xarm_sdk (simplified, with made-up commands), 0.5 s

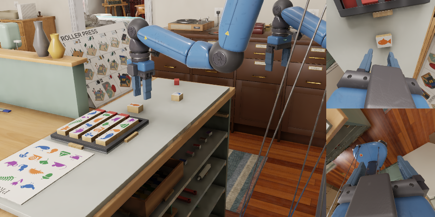R 314 -216 106, 0 0 -100, 0 -100 0, 94. L 462 345 73, 0 0 -100, 99 12 0, 45. Base. Camera -480 929 456, 76 -54 -37, -59 -81 -3
right.set_servo_cartesian([314.4, -215.8, 105.6, 180.0, 0.0, 0.0])
right.set_gripper_position(850)
left.set_servo_cartesian([461.7, 345.3, 73.0, -179.9, -0.1, 97.0])
left.set_gripper_position(406)
base.move(0.0, 0.0, 0.0)

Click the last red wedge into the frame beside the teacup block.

right.set_servo_cartesian([314.4, -215.6, 105.6, 180.0, 0.0, 0.0])
left.set_servo_cartesian([535.1, 209.4, 73.2, -180.2, 0.4, 74.4])
base.move(0.0, 0.1, 0.0)
